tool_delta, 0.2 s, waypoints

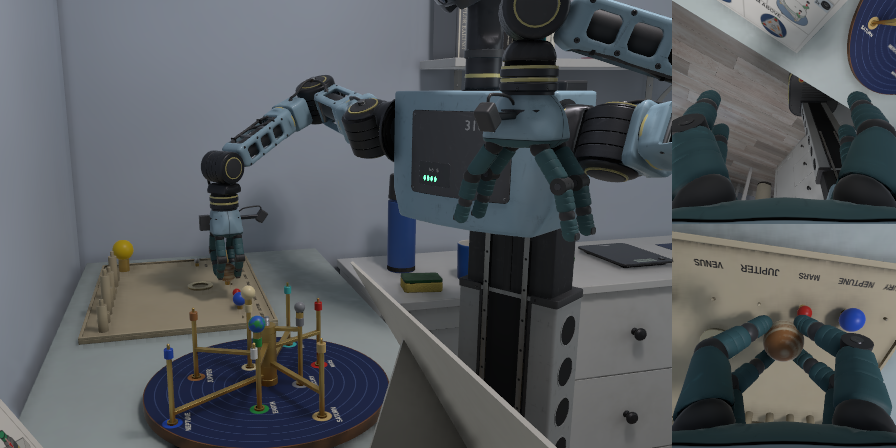R -233 380 1320, 0 100 0, 37 0 -93, 18, tips 19 -18 130, 19 17 131, -19 15 130, -19 -16 130. L 204 141 699, 0 100 0, -70 0 71, 112, tips 19 66 131, 19 -66 131, -19 -66 131, -19 66 131. Base. Camera 448, 0 21 98, 100 0 0

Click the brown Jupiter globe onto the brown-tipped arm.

R462565479500500512485t500505499i500489496m500493498r500509497 L501500500500500500500 B500500500
